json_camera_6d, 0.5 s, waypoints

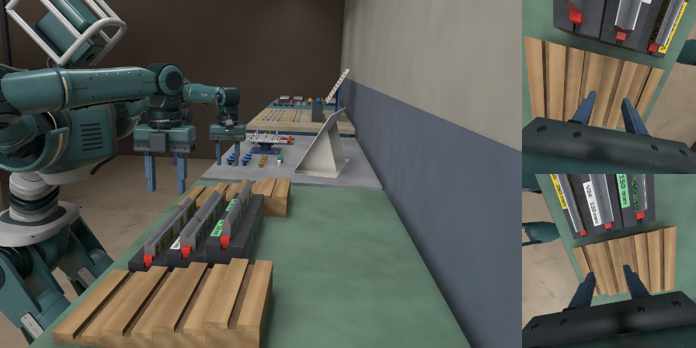R -188 25 892, -2 97 24, 99 5 -11, 50. L -108 -39 1453, -2 97 24, -99 -5 11, 46. Base. Camera 470, 3 -97 -24
{"right": {"position": [-0.188, 0.025, 0.892], "rotation": [0.116, -0.234, 0.965, 0.993, 0.049, -0.108], "gripper": 0.050}, "left": {"position": [-0.108, -0.039, 1.453], "rotation": [-0.116, 0.236, -0.965, -0.993, -0.050, 0.107], "gripper": 0.046}, "base": [0.000, 0.000, 0.000]}

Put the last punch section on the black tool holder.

{"right": {"position": [-0.192, 0.025, 0.889], "rotation": [0.115, -0.231, 0.966, 0.993, 0.047, -0.107], "gripper": 0.051}, "left": {"position": [-0.108, -0.039, 1.453], "rotation": [-0.116, 0.236, -0.965, -0.993, -0.051, 0.107], "gripper": 0.046}, "base": [-0.001, 0.000, 0.000]}
